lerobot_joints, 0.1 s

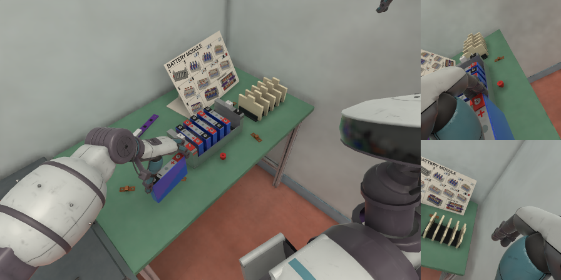R joints 45 88 34 112 94 -104 22, 476 -544 546, 0 0 -100, 100 0 0, 119, tips 21 -13 152, 30 130 154, 6 130 155. L joints 141 76 -114 127 107 -51 -22, 551 242 214, 0 -1 -100, -40 92 0, 119, tips 22 26 145, 30 -138 148, 6 -138 150. Torso joints 437. Base. Camera 101 331 850, 58 -32 -75, -50 -87 -2
{"right_j1.pos": 45.2, "right_j2.pos": 88.2, "right_j3.pos": 33.8, "right_j4.pos": 112.0, "right_j5.pos": 93.9, "right_j6.pos": -104.2, "right_j7.pos": 21.6, "right_grip.pos": 100, "right_thumb_x.pos": 21.3, "right_thumb_y.pos": -13.5, "right_thumb_z.pos": 151.9, "right_index_x.pos": 29.9, "right_index_y.pos": 129.6, "right_index_z.pos": 153.6, "right_middle_x.pos": 5.7, "right_middle_y.pos": 130.2, "right_middle_z.pos": 154.5, "left_j1.pos": 141.4, "left_j2.pos": 76.3, "left_j3.pos": -114.2, "left_j4.pos": 127.1, "left_j5.pos": 107.4, "left_j6.pos": -50.8, "left_j7.pos": -22.1, "left_grip.pos": 100, "left_thumb_x.pos": 21.7, "left_thumb_y.pos": 26.3, "left_thumb_z.pos": 145.0, "left_index_x.pos": 30.1, "left_index_y.pos": -138.2, "left_index_z.pos": 148.3, "left_middle_x.pos": 6.2, "left_middle_y.pos": -137.5, "left_middle_z.pos": 149.8, "t1.pos": 437.1, "forward.pos": 0.0, "left.pos": 0.0, "turn_left.pos": 0.0}

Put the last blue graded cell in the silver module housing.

{"right_j1.pos": 45.2, "right_j2.pos": 88.2, "right_j3.pos": 33.9, "right_j4.pos": 111.9, "right_j5.pos": 93.9, "right_j6.pos": -104.3, "right_j7.pos": 21.5, "right_grip.pos": 100, "right_thumb_x.pos": 21.3, "right_thumb_y.pos": -13.4, "right_thumb_z.pos": 152.0, "right_index_x.pos": 30.0, "right_index_y.pos": 129.5, "right_index_z.pos": 153.6, "right_middle_x.pos": 5.7, "right_middle_y.pos": 130.2, "right_middle_z.pos": 154.5, "left_j1.pos": 144.8, "left_j2.pos": 70.5, "left_j3.pos": -114.8, "left_j4.pos": 127.3, "left_j5.pos": 100.6, "left_j6.pos": -48.5, "left_j7.pos": -4.3, "left_grip.pos": 100, "left_thumb_x.pos": 19.7, "left_thumb_y.pos": 5.3, "left_thumb_z.pos": 151.1, "left_index_x.pos": 29.2, "left_index_y.pos": -116.3, "left_index_z.pos": 154.3, "left_middle_x.pos": 6.0, "left_middle_y.pos": -127.4, "left_middle_z.pos": 151.6, "t1.pos": 436.4, "forward.pos": -0.1, "left.pos": 0.1, "turn_left.pos": 0.0}
